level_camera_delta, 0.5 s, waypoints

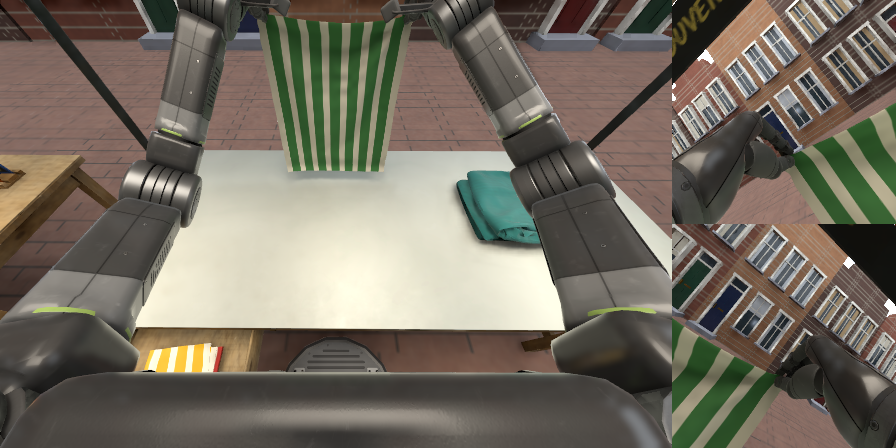R 164 137 682, -4 65 76, -4 -76 65, 0, tips 16 42 125, 19 54 126, 2 48 126, -12 47 121, -28 50 109. L -164 130 685, 4 65 76, -4 76 -65, 0, tips 15 -36 125, 20 -51 126, 9 -51 127, -13 -47 121, -27 -49 109. Base. Head 0 54. Camera 1446, 0 81 58, 100 0 0

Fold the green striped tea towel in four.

R500500500t503532484i500481492m503491495l500500500 L500500500t504465483i499520491m497513493r500500500l500500500 B500500500 E499500
